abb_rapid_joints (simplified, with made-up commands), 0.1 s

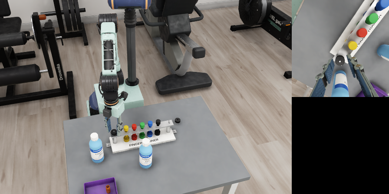R joints -7 2 -17 109 0 69 31, 409 -63 1006, 0 -1 -100, 65 76 0, 42. Torso joints 243. Base. Camera 1325 -162 2034, -72 20 -67, 26 97 1
MoveAbsJ [-7.0,1.5,-16.5,109.0,0.2,69.4,30.6], v10, fine, tool0;
g_MoveTo 42.4;
Set_torso [242.7];
Set_base [0.0,0.0,0.0];

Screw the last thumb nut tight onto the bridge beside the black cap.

MoveAbsJ [-7.0,1.3,-16.5,108.5,0.1,70.0,30.8], v20, fine, tool0;
Set_base [0.0,-0.1,0.0];
